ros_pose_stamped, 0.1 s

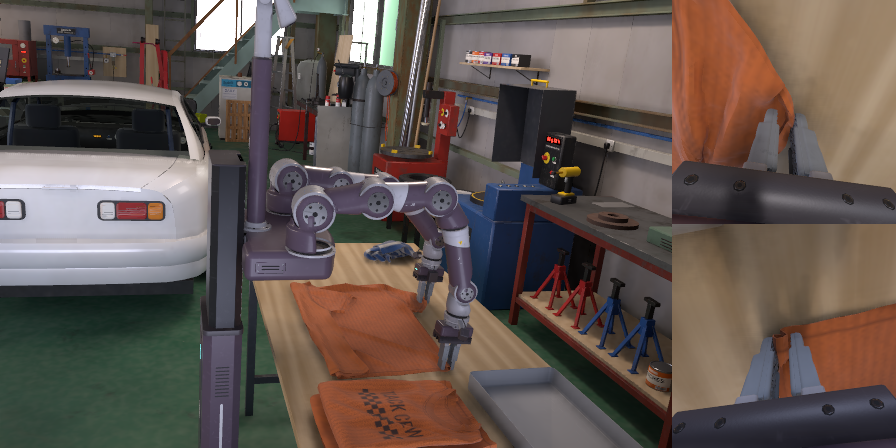R 458 -239 834, -9 0 -100, -100 0 9, 17. L 569 221 834, -9 0 -100, 100 0 -9, 16. Base. Camera -266 -1679 1654, 24 93 -27, 97 -23 7
right_pose: {position: {x: 0.4576, y: -0.2391, z: 0.8336}, orientation: {x: 0.706, y: -0.706, z: -0.032, w: 0.033}}
right_gripper: {position: 0.0165}
left_pose: {position: {x: 0.5691, y: 0.2209, z: 0.8336}, orientation: {x: -0.707, y: -0.706, z: 0.032, w: 0.031}}
left_gripper: {position: 0.0165}
base: {forward: 0.0000, left: 0.0000, turn_left: 0.000}

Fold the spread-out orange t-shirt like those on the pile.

right_pose: {position: {x: 0.4549, y: -0.2390, z: 0.8308}, orientation: {x: 0.706, y: -0.706, z: -0.044, w: 0.041}}
right_gripper: {position: 0.0142}
left_pose: {position: {x: 0.5651, y: 0.2209, z: 0.8305}, orientation: {x: -0.707, y: -0.705, z: 0.044, w: 0.041}}
left_gripper: {position: 0.0137}
base: {forward: -0.0001, left: 0.0000, turn_left: 0.000}
